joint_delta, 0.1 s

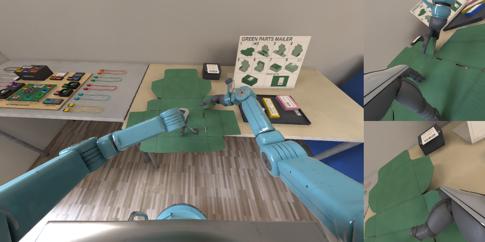R joints 51 13 -16 58 59 -65 53, 654 -113 846, -5 93 -37, 79 -19 -59, 64, tips 15 8 125, 20 90 124, 4 85 125. L joints 55 14 -69 96 11 -77 59, 532 -11 818, 11 -3 -99, -97 21 -11, 96, tips 18 12 123, 21 -101 126, 4 -107 125. Torso joints 269. Base. Head 0 52. Camera 158 0 1317, 62 0 -79, 0 -100 0

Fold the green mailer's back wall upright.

R534497511417580484325498t500500500i501495500m500500500 L516483521448588491462499t505496502i500496498m501503501 B500500500
